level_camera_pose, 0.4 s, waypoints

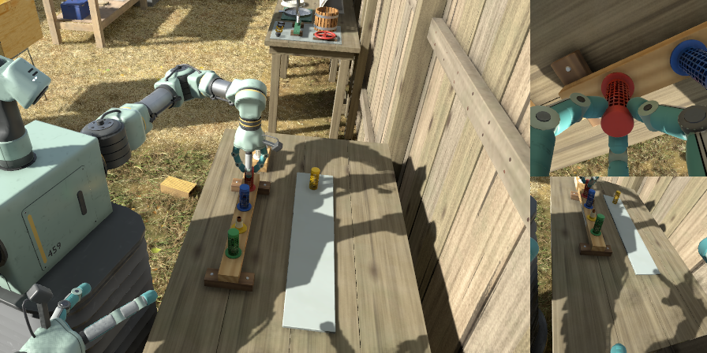R -202 597 425, 49 35 80, 82 12 -56, 142, tips 0 -82 147, 71 41 147, -71 41 147. L -15 761 1059, 0 100 0, -3 0 -100, 20, tips 0 17 145, 16 -10 145, -15 -9 145. Base. Camera 877, 2 59 80, 100 -4 0
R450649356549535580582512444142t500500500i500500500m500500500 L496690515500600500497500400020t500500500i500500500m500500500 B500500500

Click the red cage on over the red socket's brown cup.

R449649356549535580582512444142 L496694515500600500497500400005t500476485i471518478m531518476
